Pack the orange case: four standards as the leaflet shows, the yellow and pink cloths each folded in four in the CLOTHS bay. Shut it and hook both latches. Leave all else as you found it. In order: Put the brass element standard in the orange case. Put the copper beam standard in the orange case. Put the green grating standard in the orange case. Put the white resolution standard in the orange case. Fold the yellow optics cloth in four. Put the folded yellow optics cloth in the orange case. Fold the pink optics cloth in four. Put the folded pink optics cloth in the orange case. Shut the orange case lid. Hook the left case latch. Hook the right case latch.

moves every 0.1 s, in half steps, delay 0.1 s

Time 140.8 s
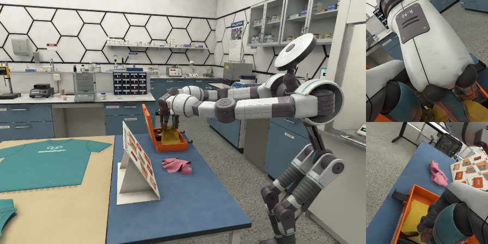C516 R489629672500600500507500400000t519550653i534562655m509569654e585578736 L468631668500600501531501405000t521456654i533438655m508438654e562573575

R512536446494500499500 L511538452495500497500e489500439
R514532445488500500500 L513534450491500495500e491500453
R513524448484500500500 L513524450485500494500
R515522447480500499500 L513518450481500495500
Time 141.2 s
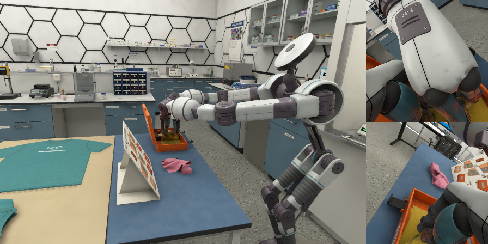C516 R492636659500600494507494400000t519550653i534562655m509569654e585584735 L471638656502600496531495405000t521456654i533439655m508438654e560573561

R514520445478500499500 L513516448479500493500
R514520443478500499500 L512518446479500493500
R514520441478500499500e505530493 L512520446479500491500
R514522443477500497500e505530491 L511520446479500493500
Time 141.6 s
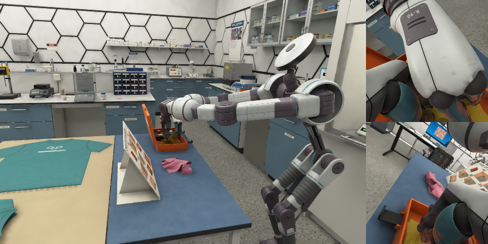C516 R494640649501598481507481402000t519550653i534562655m509568654e587589734 L474641647506598483531482407000t521456654i533438655m508438654e559572558

R513526448478500499500e507534489 L511522448479500493500
R512530454480500499500e506536487 L510524456481500495500
R507536479488500500500 L505532481487500496500
R499538506 L497534508
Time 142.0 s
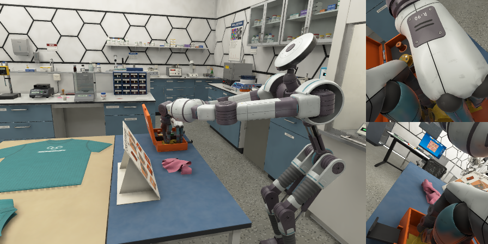C516 R497645638503594467507467406000t519550653i534561655m509568654e587595731 L476646636510595470530468410000t521456654i533438655m508438654e559571555

R493524523498500500500 L495524525
R495512525 L495510525
hold
L501500504
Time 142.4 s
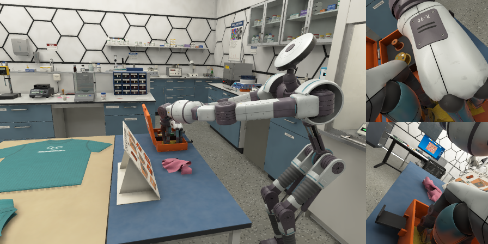C516 R496649642503594466507466406000t519550653i534561655m509568654e588598731 L475650640511594469530467410000t521455653i533438655m508439654e560573563

R500500498
hold
hold
hold
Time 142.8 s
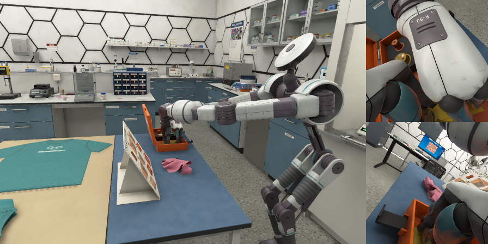C516 R496649642503594466507466406000t519550653i534561655m509568654e588598731 L475650640511594469530467410000t521455653i533438655m508439654e560573563

hold
R498500502 L500502500
hold
hold
hold
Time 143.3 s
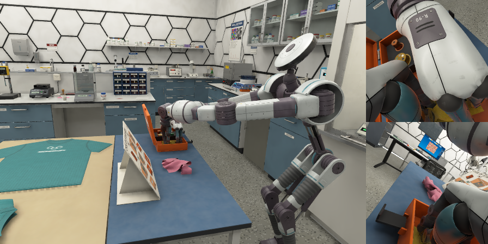C516 R496649642503594466507466406000t519550653i534561655m509568654e588598731 L475650640511594469530467410000t521455653i533438655m508439654e560573564

Rt504518493
Rt503510496i498498499m500498498 Lt502488496i499502499m501500499
Rt502495499i500511501m500507500 Lt501502498i501488501m501487500
Rt502484500i500520500m500514500 Lt500511500i501480501m501482500
Rt503482501i500521499m500515501 Lt500515501i500481500m500480501
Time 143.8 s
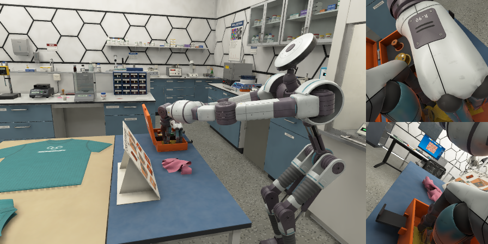C516 R496649642503594466507466406007t521545652i534570655m509575654e588598731 L475650640511594469530467410008t522457652i534429655m509428653e560573564

Rt501487501i500514499m500509501 Lt500511501i500485499
Ri500505500 Li500489499m500493501
Rt501496500 Lt500501500i500491500m500498501
Rt501496500 L498502502
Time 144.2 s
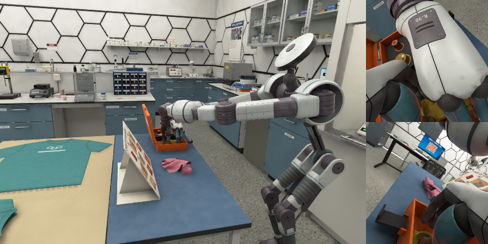C516 R496649642503594466507466406029t521534653i534583655m509584655e588598731 L475650640511595469530467410031t521467653i533417653m509416654e560573563

R499498508 L497500508
R496490515502500500500 L496492517502500500500
R493474521510500501500t501497501 L495474519508500503500i501496501
R495454521518500501500t500500501 L494454517517500506500i501499501m500501500
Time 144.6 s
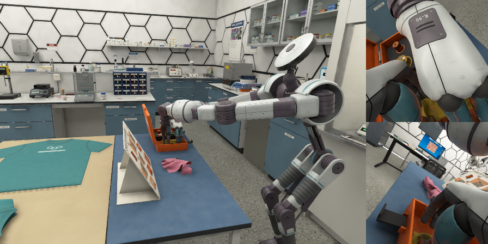C516 R495647645503595469507469405032t522531653i534583655m509584655e588596732 L475648643510595471530470409033t521468653i533412654m509416655e560573565

R497432510527500502500t500502500e486442514 L498430502525500509500i500504501
R502416502531504502500e482434513 L503416490532498510500i500505500
R510416501530512500500e495436521 L508418469529494508500
R519428503524522499500e508448527 L515432451523488507500
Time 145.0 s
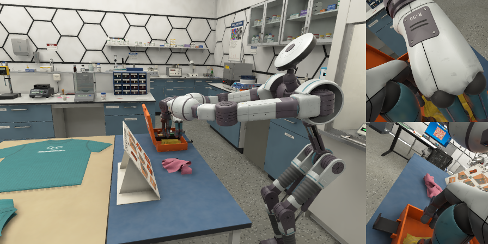C516 R496632647500599488504488401031t522532653i534583655m509584655e586584735 L475633642504599489533489406031t521468653i534416655m509417655e559571545

R515456506514518498500e511468523 L522446430515480506500
R509478505506510499500 L526452415511474505500
R514484498504516499500 L526464413508474501500
R520472495504528499500 L523472422506478499500e522486400
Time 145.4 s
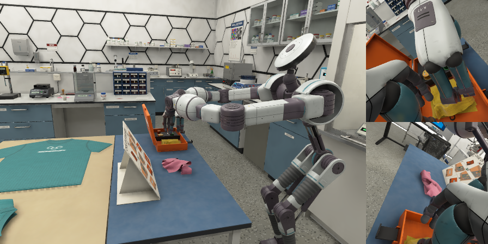C516 R498625648500600496492496400030t522533653i534583655m509584655e588579739 L480623628500600498548498412031t521468653i534416655m509417655e562568518

R526466486506536499500 L524478430504480499500e524482412
R525470476506538499500 L526480430502480500500e526482415
R518480455504538499500 L529490423502480500500e530486413
R510484440502536500500 L526492415502478500500
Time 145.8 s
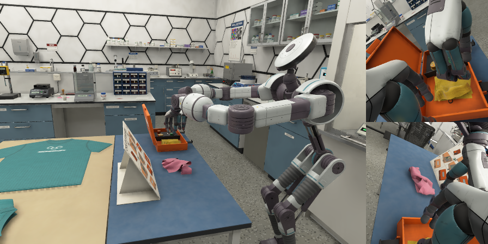C516 R503619644500600500466500406030t522533653i534583655m509584655e592575743 L485619613500600500560500420031t521468653i534416655m509417655e567565500

R505492439500530500500 L531498407502476500500
R503496447500522500500 L534498400500474498500
R502498457498518500500 L540502395500474498500e554492408
R502498457498518500500 L540500395500474498500e556490411
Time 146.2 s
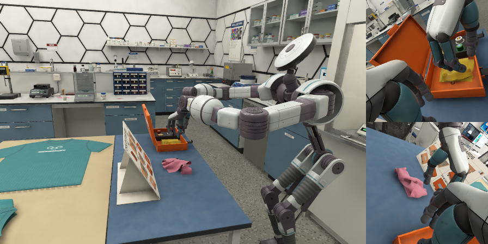C516 R504618633500600500451500413030t522533653i534583655m509584655e589575741 L492619596500600501572501430031t521468653i534416655m509417655e575564486

R500498460500518500500 L539500393500474498500e561494415
R502500457500516500500 L539502393498474498500e563494418
R500498458500516500500 L537500394498472500500e566492422
R502502459500516500500 L540502395500472498500e568494426
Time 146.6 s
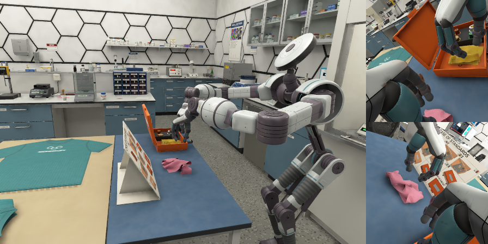C516 R504618624501600500440500420030t522533653i534583655m509584655e585575737 L501619572499600501585501447031t521468653i534416655m509417655e591562464

R502498459500518500500 L538500396500474498500e573498429
R502498457500518502500 L537500394500474498500e574494435
R500498458500516502500 L540502395498472498500e576494437
R500500458500516500500 L540502395498472500500e578496440
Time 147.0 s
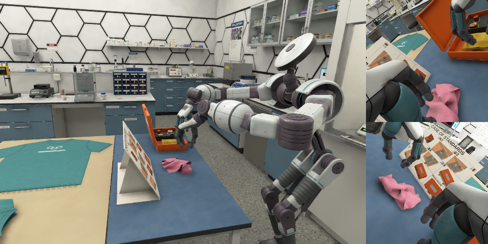C516 R505618615500600500430500428030t522533653i534583655m509584655e580576732 L510619550499600501594501465031t521468653i534416655m509417655e607562450

R500500460500516500500 L536500400500474500500e577494447
R501500462500516500500 L533500406500476498500e572492453
R502500469500512500500 L529500421500480498500e560494465
R501498478500510500500 L524500440498484498500e547496473
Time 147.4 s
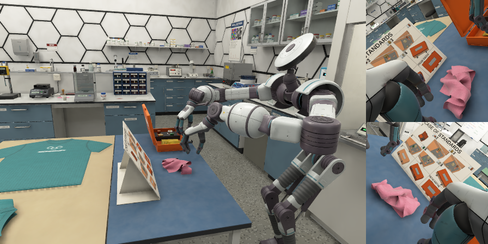C516 R505618608501600500423500436030t522533653i534583655m509584655e576577727 L517619531499600501598501481031t521468653i534416655m509417655e622561441

R500498488 L513500466
hold
L498500500500500500500
hold
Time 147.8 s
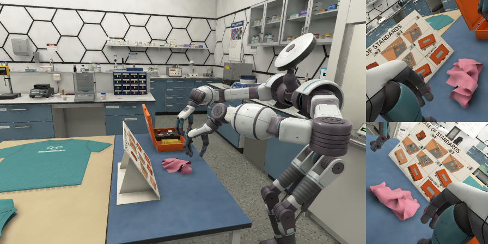C516 R505618606500600500422500438030t522533653i534583655m509584655e575578725 L519619527499600501599501485031t521468653i534416655m509417655e625560439

hold
Lt500505501i499494502m500504497
Lt499519502i496478503m498519483
Lt500531501i494468501m498526463
Lt501535499i492467498m500523452
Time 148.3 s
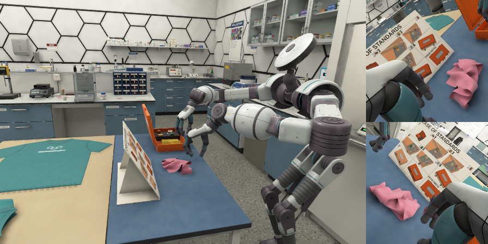C516 R505618606500600500422500438030t522533653i534583655m509584655e575578725 L519619527499600501599501485038t521474654i533407657m508424649e625560439

Lt501527497i493476495m501510463
Lt500516497i494487496m501500479
Lt500507498m501500490
Lm500500495
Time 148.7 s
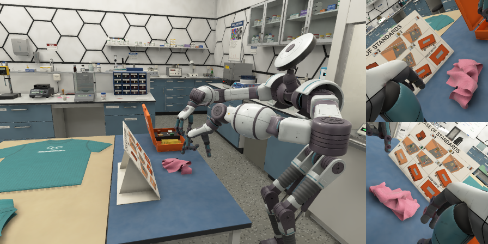C516 R505618606500600500422500438030t522533653i534583655m509584655e575578725 L519619527499600501599501485081t521511653i523372653m508446598e625560439

hold
Lm500500499
L496504501504500499500t500493501i500510502
L488512504512498498500t500489501i500513502
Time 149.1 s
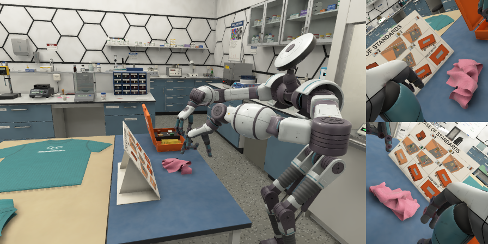C516 R505618606500600500422500438030t522533653i534583655m509584655e575578725 L519619527499600501599501485084t521513652i522371653m508446593e625560439

L480524505522498497500t500488501i500514501
L475536508530498496500t500489500i500511500
L469542508536498495500t500490500i500511500
L467542509538496495500t500489500i500511500
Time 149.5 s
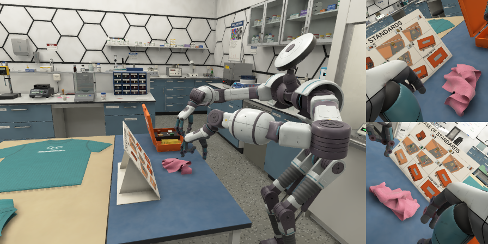C516 R505618606500600500422500438030t522533653i534583655m509584655e575578725 L515624529502599517599501486060t522498653i522389654m508446593e626563439

L467542509540496496500t500489500i500511500
L467544509540496496500t500489500i500510500e501528504
L467544511540496496500t500489500i500510500
L467544511538496497500t500490500i500511500
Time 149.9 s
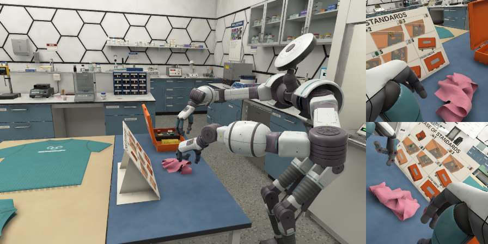C516 R505617606500600500422500438030t522533653i534583655m509584655e575577725 L507633533504589546599501489037t522483653i522404654m508446593e625571440

L469544510538496497500t500490500i501511500
L471540508534496497500t500491500i500504500
L475536506530496496500t500491500i501504500
L479528507524498497500t500501500i500502500
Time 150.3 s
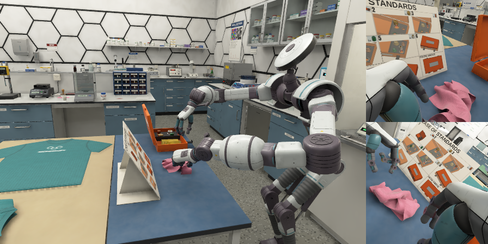C516 R505618606500600500422500438030t522533653i534583655m509584655e575578725 L502640535505577564600501491023t521473653i522413655m508446593e624578442

L486520504516498500500t501497499i501508499m500500498
L494508503508498501500t500499500i500501500m500499500
Lt500499500
Lt500493499i500505499m500500499
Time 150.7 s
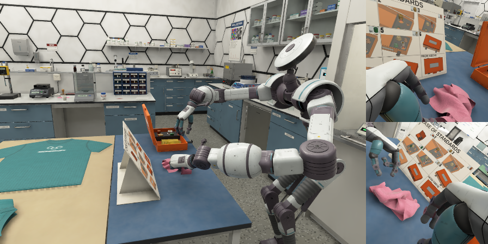C516 R505618606500600500422500438030t522533653i534583655m509584655e575577725 L500643536505570571600501492019t522470653i523416654m508445592e623585445

L500502500t500499500i500500501m500500501
Rt499500500i500501500m500499500 Lt500498500i500501500m500501500
Rt499492502i499511503m499491494 Lt500492499i501507499m500500498
Rt499476503i496526503m498478477 Lt501485497i502515496m500501496
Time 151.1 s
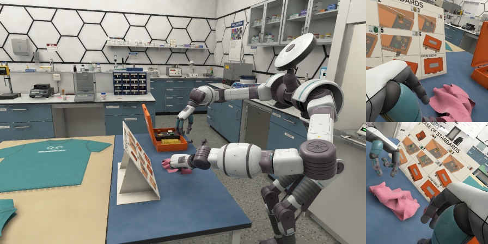C516 R505618606500600500422500438032t521531654i534586656m509581653e575578725 L500644536505570571600501493012t522465653i523420654m509446592e623585445

Rt500463500i493535500m499474457 Lt501484496i502515496m500500496
Rt500464497i489533495m501484453 Li501508497m500500496
Rt501476496i493520495m501493469 Lm500500496
Ri495509497m501498486 Lm500500496
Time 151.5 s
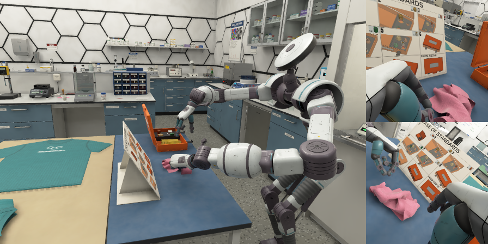C516 R505618606500600500422500438077t521492654i524624655m508555605e575578725 L500643536505570571600501493000t523451649i525433651m509446587e623585445

Rm500499493 Lm500500496
Rm500500494 Lt500499500i500501500m500500496
Lt499512503i498487504m500500507
Rm500500499 Lt499517504i498484504m500499507
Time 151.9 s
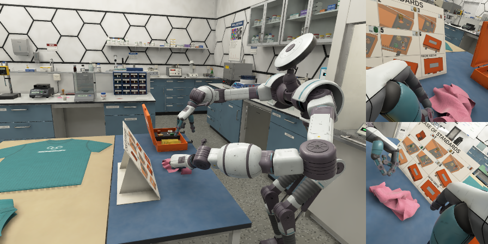C516 R505618606500600500422500438085t522486652i521630653m508554593e575578725 L500643536505570571600501493000t523451649i525432651m509446582e623585445

Li498487503m500499506
Lm500500503
L500502502m500500503
L501512508e494498503
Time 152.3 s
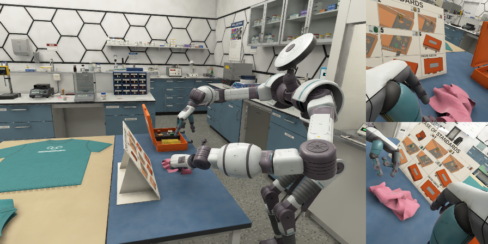C516 R505618606500600500422500438085t522486652i521629653m508554593e575578725 L500644536505570571600501493015t522467653i523417655m509446591e623585445

L502522514m500500502
L501530518
L501532520
L503532520
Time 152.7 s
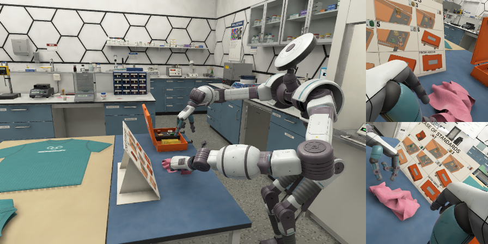C516 R505618606500600500422500438085t522486652i521629653m508554593e575577725 L500649540505570571600501492016t522468653i523417655m509446593e622587446

L503528520
L503524518
L500518516
L499510508
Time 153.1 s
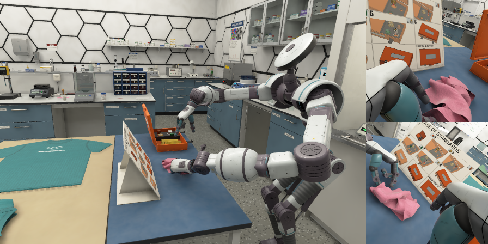C516 R505618606500600500422500438085t522486652i521629653m508554593e575577725 L500654543505570571600501492016t522468653i523417655m509446593e620589448

hold
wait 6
Lt500496500i500503500
Lt500495500i501505500
hold
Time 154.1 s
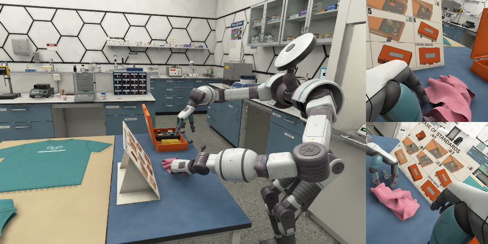C516 R505618606500600500422500438085t522486652i521629653m508554593e575577725 L500654544505570571600501493013t522466653i523418655m509446593e620590448

Lt499496500i500505500
Lt499496500i500505500
Li500505500
Lt500496500i501505500
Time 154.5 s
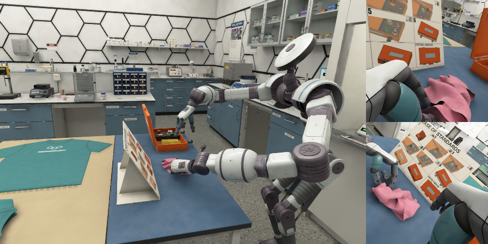C516 R505618606500600500422500438085t522486652i521629653m508554593e575577725 L500654544505570571600501493006t521462653i524424655m509446593e620590448

Lt500496500i500505500
Lt500495500i500505500
Lt500495500i501505500
Lt500495500i501505500
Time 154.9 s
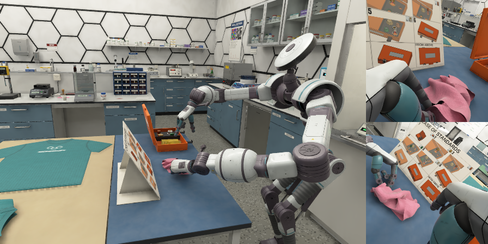C516 R505618606500600500422500438085t522486652i521629653m508554593e575577725 L500654544505570571600501493000t521456653i524431655m509446593e620590448

Lt500495500i501505500
Lt500495500i501505499
Lt500494500i501506499
Lt500496498
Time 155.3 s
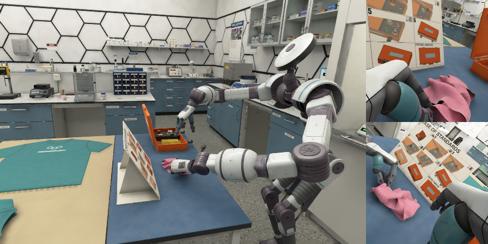C516 R505618606500600500422500438085t522486652i521629653m508554593e575577725 L500654544505570571600501493000t521453654i525434655m509446593e620589448

L502500500t500491497i501511497m500500497
Lt501489496i502512496m500501496
Lm500501496
Lm500500496
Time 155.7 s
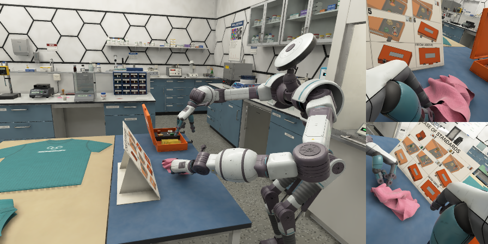C516 R505618606500600500422500438085t522486652i521629653m508554593e575577725 L500654544505570571600501492000t521453654i525435655m509446591e620589448

R500500498498502500500t500503501i500497501 L500494498i501512496m500500496
R499498496494504499500t500507502i500494502 L500482498m500500496
R501498494490506497500t500510501i500491501 L500466500t501487496m500500496
R503496493483510496500t500511501i500489501 L500448500i502512496m500500496e497468490
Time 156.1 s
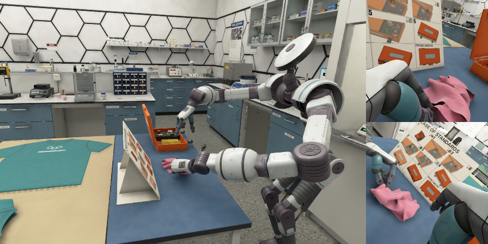C516 R505617605501600497421499439078t522491653i521625654m508554593e576578726 L500652543505570571600501493000t521454654i525436655m509446585e620588447

R505498489477514493500t500510500i500490500 L500428500498500500500t501486496m500500496
R506496487471518492500t499510500i500490500e518516516 L499412496494498499500t501485495i502513495
R506494483469520492500t500510500i500490500 L499404492488496498500t501484495m500499498
R507496481469520492500t500510500i500490500 L498398488484494498500t502482494i503515494m500498498
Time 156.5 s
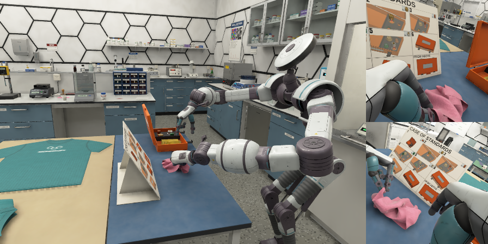C516 R506616602505598480414494449057t521504654i522611655m508554593e579582729 L500637543504572569600500494000t521454654i525436655m509446581e620577444

R507496479467520493500t500509500i500490500 L500398488482494499500t502481494i503518493
R507498477467522493500t500509500i500489500 L498400486480494499500t502480493i503519492e499436490
R507498477467522493500t500509500i500489500 L498400486478494499500t503479493i504520492
R509498475467520493500t500509500i501489500 L498398486478492499500
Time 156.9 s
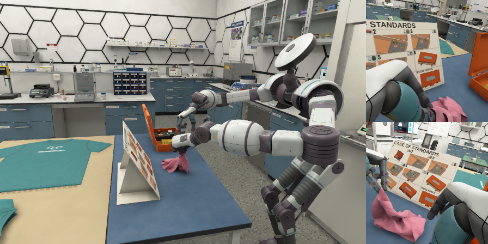C516 R508615597505591458407489464039t522516654i522597655m508554593e583588730 L500617539501581559600499499000t521453654i525436655m509444579e620565442

R510500472467520493500t499509500i500495500 L498402486477492497500
R510500470467520493500t500509500i501494500 L495400482475492497500e486442504
R509500466467522493500t500500499 L495402482471490498500
R511502464469522492500t501505498i501489498m500500497e516554486 L497404480469490498500
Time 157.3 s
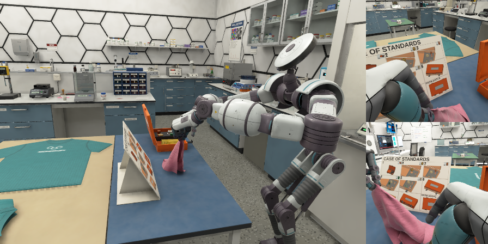C516 R510614590503578438403489481024t521527654i523588655m508554593e587598730 L499597535499589545600498505000t521453654i525437655m509444579e618554443

R514504458469520492500t500502500i500498500m501500500e515560478 L497412480467488497500
R514504456467520493500t500503500i500498500e518570469 L495418478467488497500
R513506452467520493500t500508499i501493499m500500498e523582460 L495426480467488499500
R513506452467522493500t500501500i500502500m499500500e525590450 L495434480465490499500
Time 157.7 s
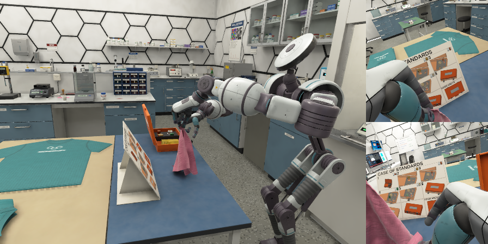C516 R512614582498565424400492495020t522529653i523584655m509554593e590607726 L499581531498596528599498513000t521453654i525437655m509444579e614545445

R514506456471520492500e527586448 L495442482469490496500
R513506462475518493500i499506501m500500502e527578452 L496454484473490498500
R508502471479514497500e523560460 L496468488480492499500
R505504479486510498500e516542471 L497482492486496498500
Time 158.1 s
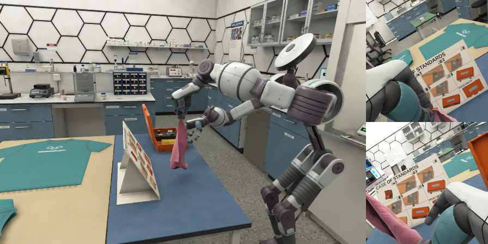C516 R514614572489546412401499511019t521530653i523585655m508554593e596627715 L498568526498600506598501522000t521453654i525437655m509444579e608534451

R502502488e510526482 L497490494492498499500
Re505512491
R502502498500500500500 L500500500
hold
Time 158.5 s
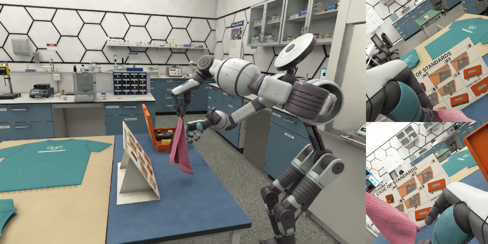C516 R515614570487542410401500515020t521530653i523586655m509554593e597630712 L497566524498600501597501523000t521453654i525437655m509444579e607533452

hold
hold
hold
hold
